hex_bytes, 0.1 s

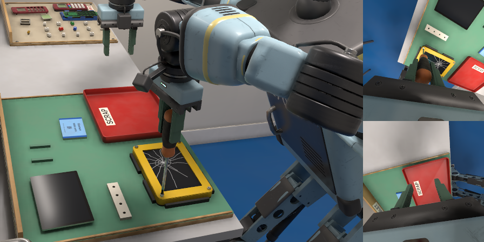R -100 543 1230, 1 100 2, 93 -2 36, 56. L 41 510 803, 2 100 2, -56 0 83, 29. Base. Camera 708, 7 52 85, 99 -13 0

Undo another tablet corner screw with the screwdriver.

8008008008008008007E48008007ED7F37FE765FFF800800800
